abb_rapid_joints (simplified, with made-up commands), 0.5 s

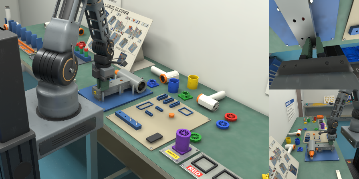R joints -19 25 134 1 20 24, 360 107 73, 0 1 -100, -11 -99 -1, 15. Torso joints 538. Base. Camera -522 -897 787, 64 60 -48, 69 -72 4
MoveAbsJ [-19.1,25.3,134.3,1.3,20.2,24.2], v10, fine, tool0;
g_MoveTo 14.5;
Set_torso [538.3];
Set_base [0.0,0.0,0.0];

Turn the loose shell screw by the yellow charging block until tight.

MoveAbsJ [-23.9,24.5,136.4,-0.5,19.1,30.7], v40, fine, tool0;
g_MoveTo 12.9;
Set_base [0.3,0.0,-0.4];
